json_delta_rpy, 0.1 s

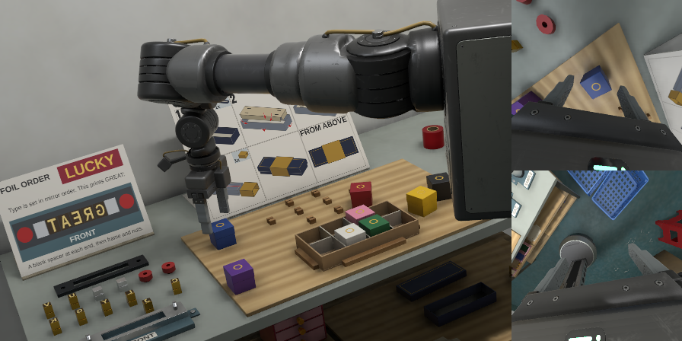R 445 -388 381, 0 0 -100, 0 -100 0, 110. L 423 646 71, 0 0 -100, 98 -21 0, 80. Base. Camera -1021 213 832, 89 20 -41, 15 -98 -16

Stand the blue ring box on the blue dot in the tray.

{"left": {"position": {"x": -0.1, "y": 0.3, "z": -4.1}}}
